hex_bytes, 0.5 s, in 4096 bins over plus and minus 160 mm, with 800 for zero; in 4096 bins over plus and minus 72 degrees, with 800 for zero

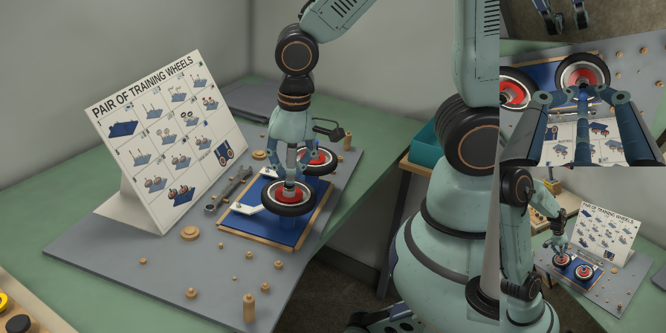R 81 485 747, 0 100 0, -90 0 -44, 13, tips 0 -14 146, 13 7 146, -12 7 147. Base. Camera 644, 0 53 85, 100 0 0

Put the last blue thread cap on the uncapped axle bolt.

800800800800800800D2E80079E80A8558358097A0836809800800800
